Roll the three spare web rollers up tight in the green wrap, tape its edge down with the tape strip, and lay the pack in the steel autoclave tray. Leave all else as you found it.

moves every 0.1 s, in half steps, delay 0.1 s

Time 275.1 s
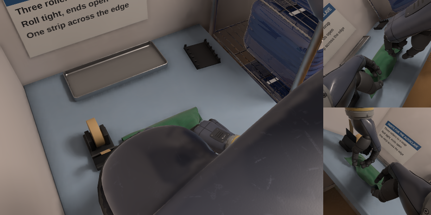C552 R521688368467590530433456559009t515530624i515564625m506544574r490541566l479539559e625652301 L497688361500599514498514401015t515468624i523438625m506438625r490460566l479461559e506659253

R577478548486516488500
R579478549485516486500 L502500502500498500500
R579478549484516487500 L511500502504488501500
R579478549484516487500 L520500501509480503500
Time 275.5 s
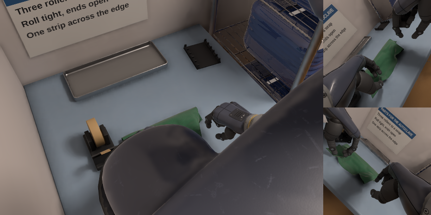C552 R536684377477594524437467570012t515528624i515566625m506544574r490541566l479539559e629651303 L497688361500599514499514401015t515468624i523438625m506438625r490460566l479461559e506659253

R579478549485516486500 L527500502511476502500
R579478549485516486500 L529500503513476502500
R578478552485516486500 L529500501513476502500
R573480546486516488500 L529500501511476502500
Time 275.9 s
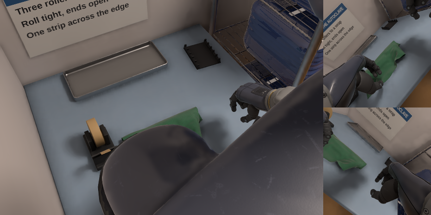C552 R554679388489598514443482580012t515528624i515566625m506544574r490541566l479539559e626654305 L502688362495598521515522404015t515468624i523438625m506438625r490460566l479461559e508656249

R545488527491510493500 L527500504511476502500
R514496508 L527500504511476502500
L529500501511476502500
R500500498 L525500502511476502500
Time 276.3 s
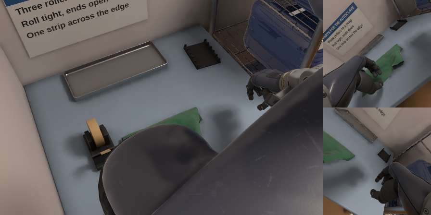C552 R565677395495600507449491585012t515528624i515566625m506544574r490541566l479539559e619658309 L509688363488595528534531411015t515468624i523438625m506438625r490460566l479461559e516654247

L514500502509486503500
hold
hold
hold
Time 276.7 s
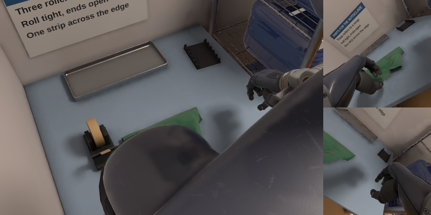C552 R565677395495600508449491585012t515528624i515566625m506544574r490541566l479539559e619658309 L511688364484594532541535416015t515468624i523438625m506438625r490460566l479461559e517654247

hold
hold
L498498500
hold
hold
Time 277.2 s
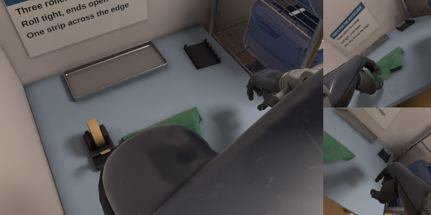C552 R565677395495600508449491585012t515528624i515566625m506544574r490541566l479539559e619658309 L511688364484594532541535416015t515468624i523438625m506438625r490460566l479461559e517654247

hold
Lt504498500i501495501
Lt527487497i503474501m500487504r500501504l500500502
L500500498t546469485i504445492m500454504r498491534l500500514
Lt545453469i502435479m499428490r493449554l492478540
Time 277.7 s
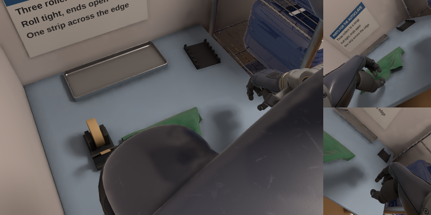C552 R565677395495600508449491585012t515528624i515566625m506544574r490541566l479539559e619658309 L511688364484594532541535416026t542456622i526411626m507421630r490461576l479462563e517654247

Lt521446458i500450475m498433479r493405532l482436537
Lt496456464i499473480m498454472r495411501l478420510
Lt489476480i500489489l487440486
Lt490490493i500494494r500485488l497475484
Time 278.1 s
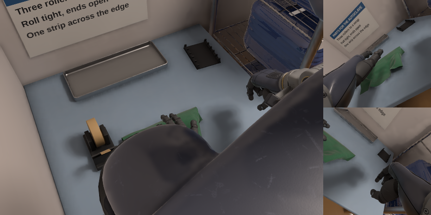C552 R565677395495600508449491585012t515528624i515566625m506544574r490541566l479539559e619658309 L511688364484594532541535416031t564402578i526361601m505352607r483368610l459392598e517654247

Lt494496498r500493493l502492493
L500518500502498502500r499494493
L498554500509498503500l501499498
L498576500511500504500
